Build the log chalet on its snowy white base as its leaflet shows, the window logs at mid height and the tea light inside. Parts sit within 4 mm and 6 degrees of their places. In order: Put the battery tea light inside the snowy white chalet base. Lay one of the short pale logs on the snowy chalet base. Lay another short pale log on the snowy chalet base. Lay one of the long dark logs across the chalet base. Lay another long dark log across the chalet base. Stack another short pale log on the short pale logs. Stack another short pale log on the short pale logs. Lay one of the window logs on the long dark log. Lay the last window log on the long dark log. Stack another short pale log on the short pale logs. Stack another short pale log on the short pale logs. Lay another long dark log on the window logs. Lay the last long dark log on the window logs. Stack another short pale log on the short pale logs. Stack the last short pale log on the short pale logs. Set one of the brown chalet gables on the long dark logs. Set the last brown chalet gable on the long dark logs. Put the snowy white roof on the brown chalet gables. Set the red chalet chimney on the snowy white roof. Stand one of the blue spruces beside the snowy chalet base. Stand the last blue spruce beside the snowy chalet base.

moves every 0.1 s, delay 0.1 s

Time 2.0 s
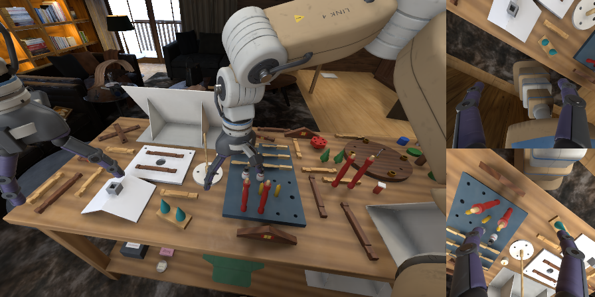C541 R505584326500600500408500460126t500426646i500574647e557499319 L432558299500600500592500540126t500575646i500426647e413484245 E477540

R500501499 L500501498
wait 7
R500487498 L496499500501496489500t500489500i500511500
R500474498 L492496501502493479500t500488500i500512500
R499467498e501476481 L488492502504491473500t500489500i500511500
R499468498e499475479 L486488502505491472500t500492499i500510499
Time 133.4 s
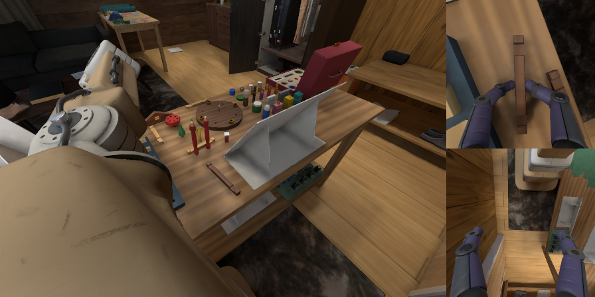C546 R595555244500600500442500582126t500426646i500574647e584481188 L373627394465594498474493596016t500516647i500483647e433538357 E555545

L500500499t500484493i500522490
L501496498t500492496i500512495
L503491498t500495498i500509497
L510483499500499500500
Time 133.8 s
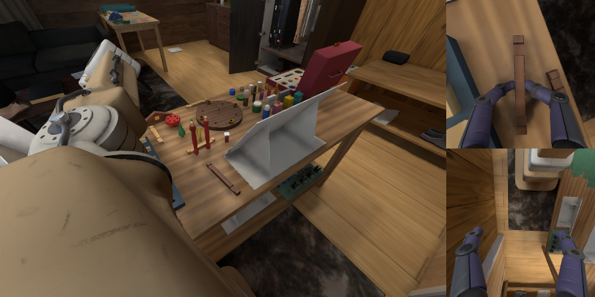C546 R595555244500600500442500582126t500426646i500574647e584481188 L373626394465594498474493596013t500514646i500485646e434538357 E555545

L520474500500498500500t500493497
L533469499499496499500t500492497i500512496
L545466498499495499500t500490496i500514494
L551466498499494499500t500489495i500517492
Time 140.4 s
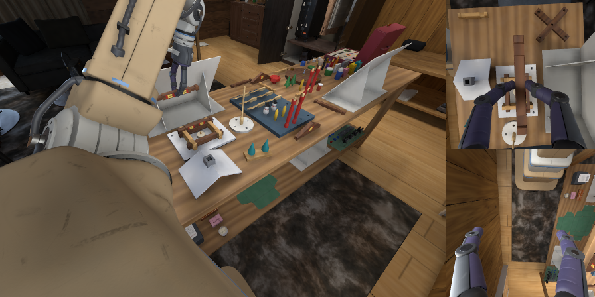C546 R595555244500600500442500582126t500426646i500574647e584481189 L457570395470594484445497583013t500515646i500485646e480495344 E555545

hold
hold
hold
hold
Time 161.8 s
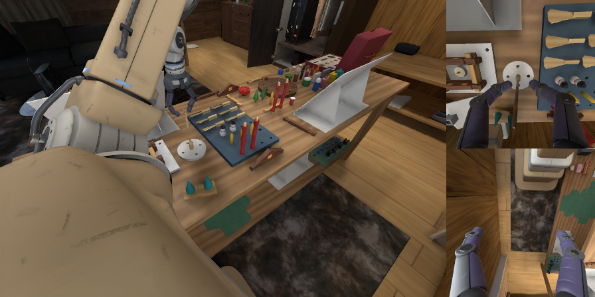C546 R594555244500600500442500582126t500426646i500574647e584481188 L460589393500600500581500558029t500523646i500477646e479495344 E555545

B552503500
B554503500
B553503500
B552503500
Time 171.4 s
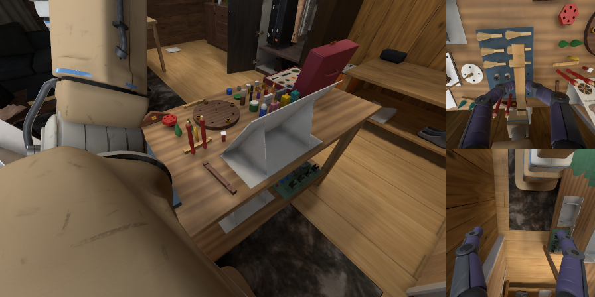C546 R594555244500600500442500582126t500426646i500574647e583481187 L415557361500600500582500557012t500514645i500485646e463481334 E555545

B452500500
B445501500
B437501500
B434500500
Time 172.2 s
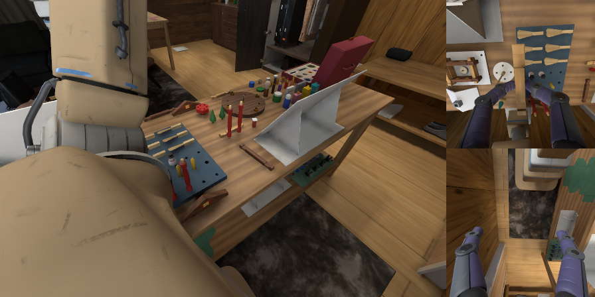C546 R594555244500600500442500582126t500426646i500574647e584481188 L416557361501600500582500557012t500514645i500485646e465481334 E555545

B431500500
B435500500
B441500500
B447500500
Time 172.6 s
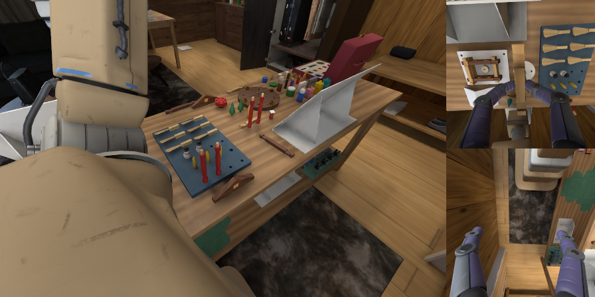C546 R595555244500600500442500582126t500426646i500574647e584481189 L416558361501600500582500557012t500514645i500485646e465481335 E555545

B455500500
B464501500
B475501500
B486500500
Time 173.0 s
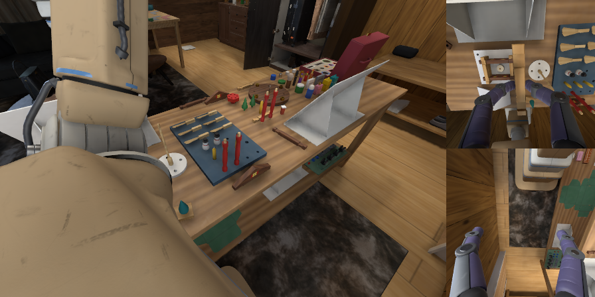C546 R595555245500600500442500582126t500426646i500574647e585481189 L416558361501600500582500557012t500514645i500485646e466481335 E555545

hold
hold
hold
hold
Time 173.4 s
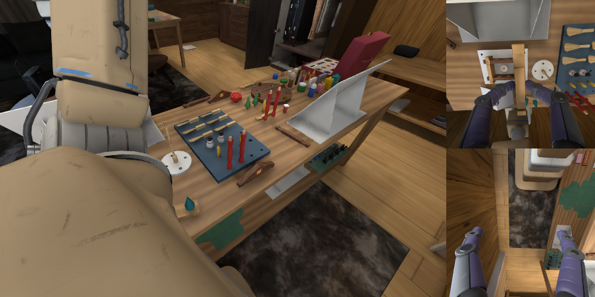C546 R595555244500600500442500582126t500426646i500574647e584481189 L416557361500600500582500557012t500514645i500485646e465481334 E555545

hold
hold
hold
hold
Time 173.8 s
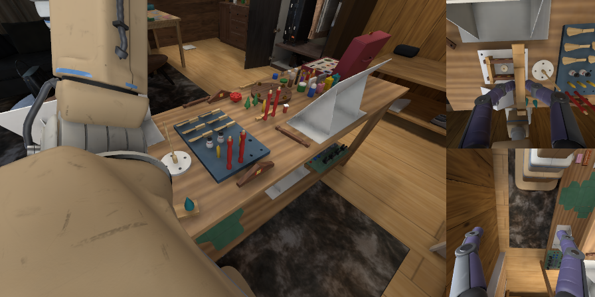C546 R594555244500600500442500582126t500426646i500574647e584481188 L416558361501600500582500557012t500514645i500485646e465481334 E555545

L500509496
L500519493
L500534489
L501546485
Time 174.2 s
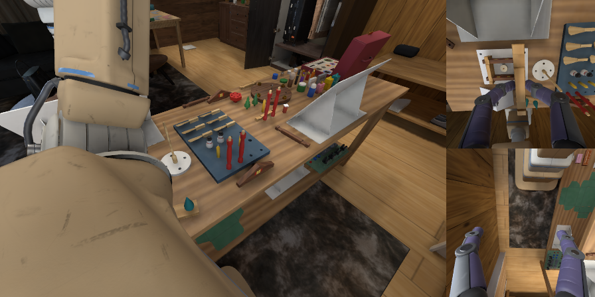C546 R594555244500600500442500582126t500426646i500574647e584481189 L416561360501600500582500557012t500514645i500485646e465483336 E555545

L501556482
L501559481
L500560481
L500559481
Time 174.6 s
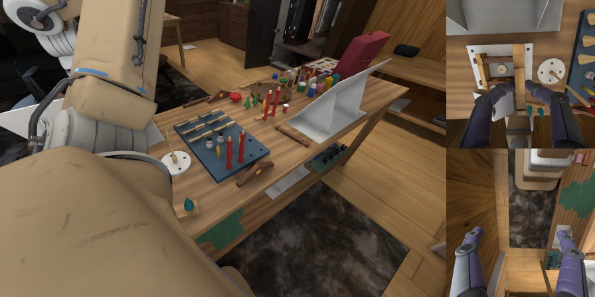C546 R594555244500600500442500582126t500426646i500574647e584481188 L417582354501600500582500557012t500514645i500485646e466493346 E555545

L501553484501501501500e489523515
L501544488
L502529492
L501517496
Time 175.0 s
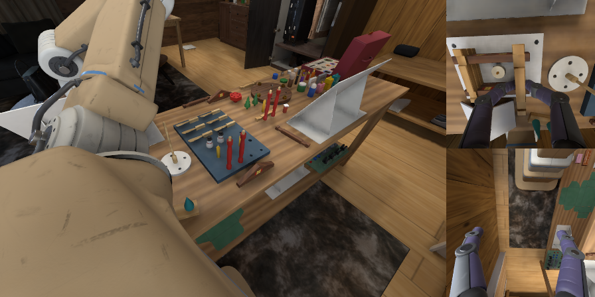C546 R594555244500600500442500582126t500426646i500574647e584481188 L417604348500600500583500556012t500514645i500485646e461504353 E555545

L501508498
hold
hold
hold
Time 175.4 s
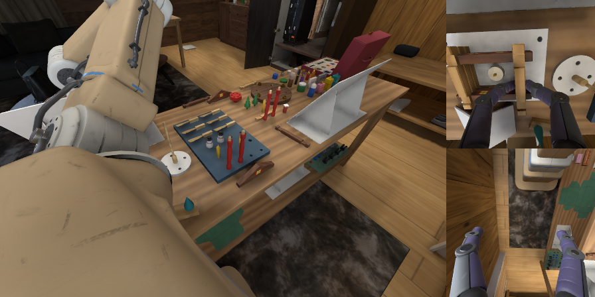C546 R594555244500600500442500582126t500426646i500574647e584481188 L417609347500600500583500556012t500514645i500485646e459507355 E555545

hold
hold
L499500500
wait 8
L500502499
L500504498
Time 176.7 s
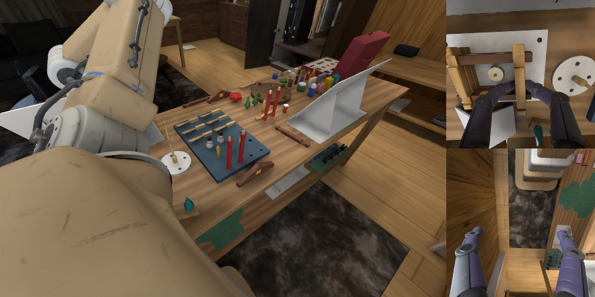C546 R594555244500600500442500582126t500426646i500574647e584481188 L417609347500600500583500556012t500514645i500485646e459507355 E555545

L500505498
L500505498
L500506499
L500506499
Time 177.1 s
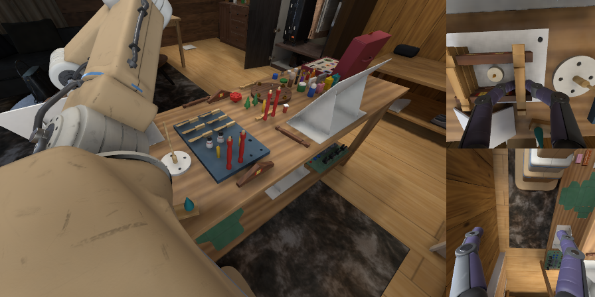C546 R594555244500600500442500582126t500426646i500574647e584481188 L417610347500600500583500556012t500514645i500485646e459508355 E555545

L500506499
L499505499
L499505499
L500506499
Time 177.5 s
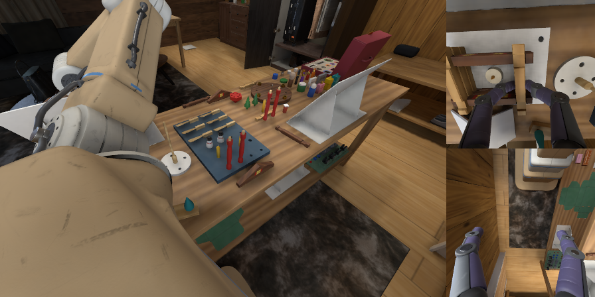C546 R594555244500600500442500582126t500426646i500574647e584481188 L417612347500600500583500556012t500514645i500485646e458509356 E555545

L500505498
Li500521491
L500501499
hold
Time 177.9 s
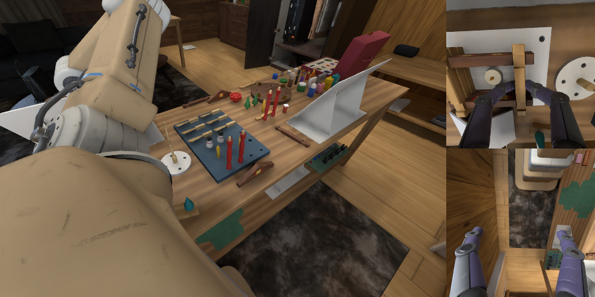C546 R594555244500600500442500582126t500426646i500574647e584481188 L417614347500600500583500556012t500514645i500485646e457510356 E555545

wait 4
L499501498t500490496i500515494
Lt500498499i500504499
Lt500502500i500499500
Lt500503500i500496500
Lt500506500i500494500
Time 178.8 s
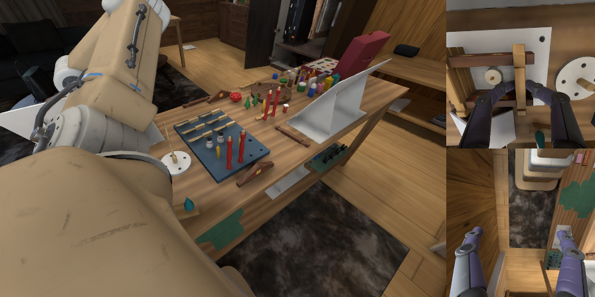C546 R594555244500600500442500582126t500426646i500574647e584481188 L417614347500600500583500556014t500516646i500485646e457510356 E555545

Lt500507500i500493500
Li500495500
Lt500502500
L500499499
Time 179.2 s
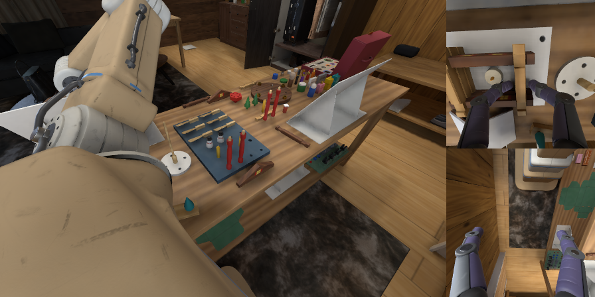C546 R594555244500600500442500582126t500426646i500574647e584481188 L417614347500600500583500556028t500523646i500478646e457510356 E555545

L500494499
L502485499
L505471500
L509458502
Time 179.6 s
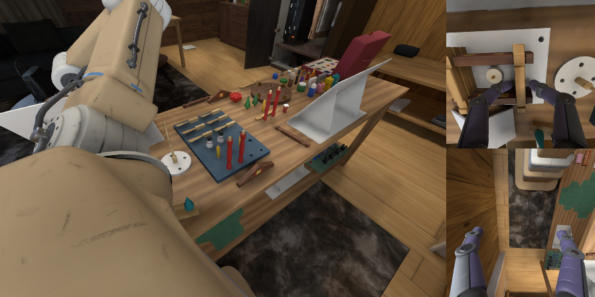C546 R595555244500600500442500582126t500426646i500574647e584481188 L417611347500600500583500556029t500523646i500477646e459508355 E555545

L514447504
L518441505
L520439506
L522442506
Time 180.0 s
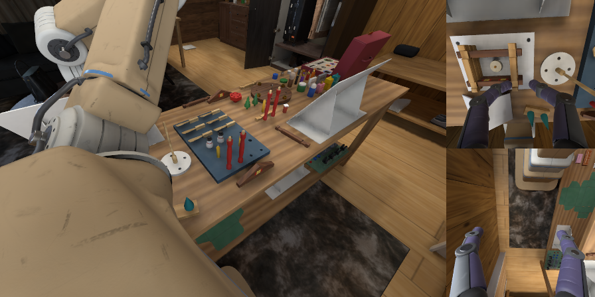C546 R595555244500600500442500582126t500426646i500574647e584481188 L423590349499600501583500556029t500523646i500477646e471497348 E555545

L527449508
L535460510e529479464
L545476514
L555488518
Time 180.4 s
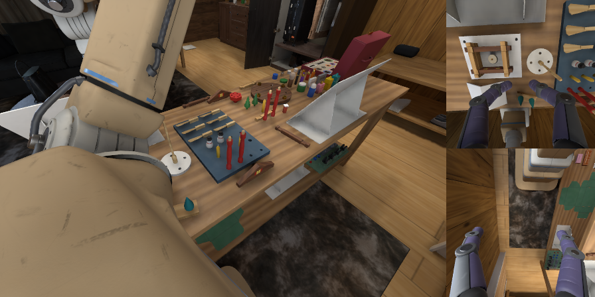C546 R594555244500600500442500582126t500426646i500574647e584481189 L434569353499600501583500556029t500523646i500477646e485487334 E555545

L560497519e528498473
L560502519e521496474
L557508518e518501481
L549518516e517509493
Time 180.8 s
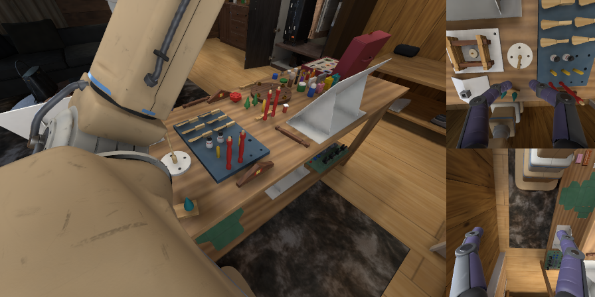C546 R594555244500600500442500582126t500426646i500574647e584481189 L457566362499600500583501556029t500523646i500477646e497486324 E555545

L540534513
L531547510
L523554508
L518552506
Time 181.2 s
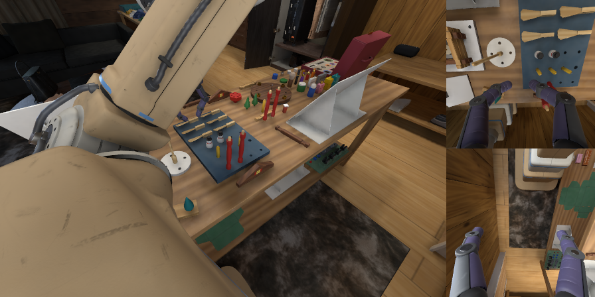C546 R594555244500600500442500582126t500426646i500574647e583481189 L475578368499600500583501556029t500523646i500477646e505493324 E555545

L512540503
L507527501
L503513500
hold
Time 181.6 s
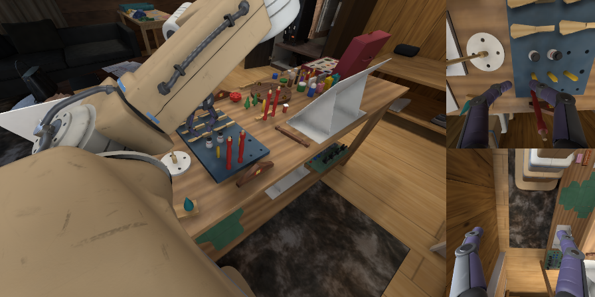C546 R594555244500600500442500582126t500426646i500574647e583481188 L480595369499600500583501556029t500523646i500477646e509504329 E555545

hold
L499500499
B503499500
B511496500
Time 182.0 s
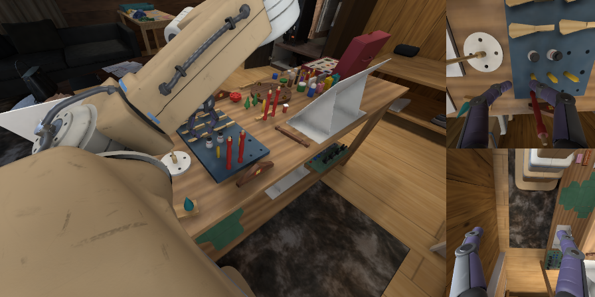C546 R594555244500600500442500582126t500426646i500574647e583481188 L481596370500600500583500556029t500523646i500477646e510505329 E555545

B520493500
B529490500
B536488500
B539486500
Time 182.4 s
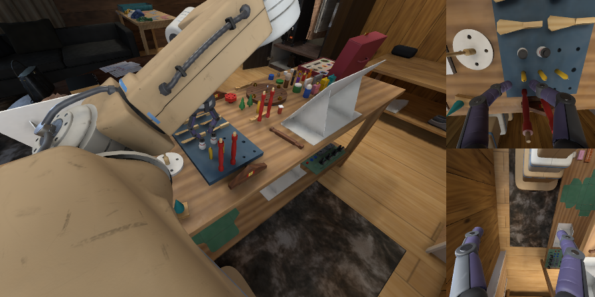C546 R595555244500600500442500582126t500426646i500574647e582481188 L481596370500600500583500556029t500523646i500477646e508505329 E555545

B540486500
B539487500
B534489500
B526491500
